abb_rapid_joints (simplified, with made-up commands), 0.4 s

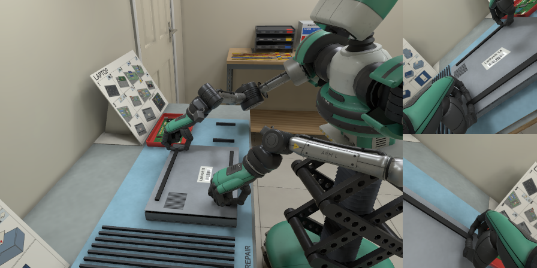R joints 64 18 -53 94 17 -94 63, 610 -49 838, 4 2 -100, 97 -25 4, 2, tips 17 34 107, 18 56 109, 6 46 63, -10 43 56, -22 42 50. L joints 99 77 -97 127 56 -54 46, 493 231 839, 2 2 -100, -97 25 -1, 2, tips 18 -34 107, 19 -56 109, 7 -45 63, -10 -43 56, -22 -42 51. Torso joints 176. Base. Camera 606 769 1330, -9 -88 -47, -99 11 -2
T_ROB_R: MoveAbsJ [64.2,17.9,-52.9,94.0,16.5,-94.3,63.4], v10, fine, tool0;
T_ROB_R: g_MoveTo 1.9;
T_ROB_R: Set_thumb [17.2,33.6,107.4];
T_ROB_R: Set_index [18.4,55.5,109.5];
T_ROB_R: Set_middle [6.5,45.5,62.6];
T_ROB_R: Set_ring [-10.2,43.3,55.5];
T_ROB_R: Set_little [-22.1,41.9,50.5];
T_ROB_L: MoveAbsJ [99.0,77.4,-96.7,127.3,56.2,-54.1,45.8], v10, fine, tool0;
T_ROB_L: g_MoveTo 1.5;
T_ROB_L: Set_thumb [17.6,-33.5,107.4];
T_ROB_L: Set_index [18.6,-55.5,108.9];
T_ROB_L: Set_middle [6.6,-44.6,63.1];
T_ROB_L: Set_ring [-10.2,-42.7,55.6];
T_ROB_L: Set_little [-21.8,-41.8,50.9];
Set_torso [176.4];
Set_base [0.0,0.0,0.0];

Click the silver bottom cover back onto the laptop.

T_ROB_R: MoveAbsJ [63.5,17.9,-53.3,93.3,16.0,-93.1,63.6], v20, fine, tool0;
T_ROB_R: g_MoveTo 0.0;
T_ROB_R: Set_thumb [19.9,53.6,94.1];
T_ROB_R: Set_index [24.0,33.8,92.7];
T_ROB_R: Set_middle [6.5,45.6,62.6];
T_ROB_R: Set_ring [-10.4,43.6,55.4];
T_ROB_R: Set_little [-21.7,41.9,50.4];
T_ROB_L: MoveAbsJ [97.8,77.0,-97.2,126.7,54.8,-53.1,46.5], v20, fine, tool0;
T_ROB_L: g_MoveTo 0.0;
T_ROB_L: Set_thumb [19.7,-53.2,93.6];
T_ROB_L: Set_index [23.1,-34.0,92.9];
T_ROB_L: Set_ring [-10.3,-43.0,55.2];
T_ROB_L: Set_little [-21.2,-41.2,51.6];
Set_base [0.0,-0.1,0.0];
